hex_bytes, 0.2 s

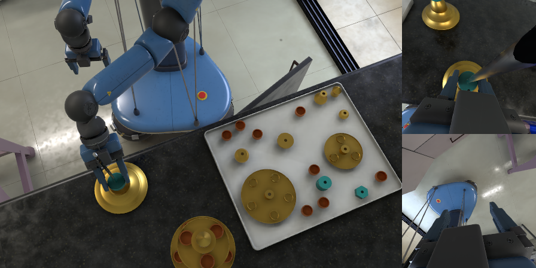R -344 1062 646, 0 100 0, -100 0 -8, 94. L -220 977 254, 25 76 -60, -92 0 -39, 47. Base. Camera 1062, 0 93 37, 100 0 0

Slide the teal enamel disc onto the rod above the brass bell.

800800800800800800000800800800800800800612800800800
